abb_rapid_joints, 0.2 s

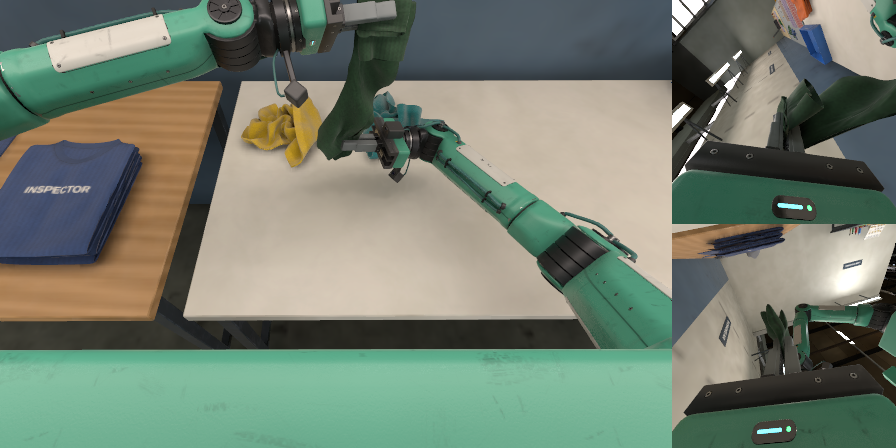R joints 46 23 -54 65 -28 74 -98, 627 -22 188, -22 95 20, -97 -23 1, 4. L joints 85 36 -84 105 153 -8 160, 610 -68 443, 24 -97 1, 68 16 -71, 4. Torso joints 686. Base. Head 0 57. Camera 126 0 663, 54 0 -84, 0 -100 0
T_ROB_R: MoveAbsJ [45.6,23.4,-53.5,65.3,-28.4,74.3,-98.4], vmax, fine, tool0;
T_ROB_R: g_MoveTo 3.6;
T_ROB_L: MoveAbsJ [85.3,36.3,-84.3,105.5,152.8,-8.1,160.0], vmax, fine, tool0;
T_ROB_L: g_MoveTo 4.1;
Set_torso [686.5];
Set_base [0.0,0.0,0.0];
Set_head [-0.1,57.3];

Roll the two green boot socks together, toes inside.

T_ROB_R: g_MoveTo 0.0;
T_ROB_L: g_MoveTo 0.0;
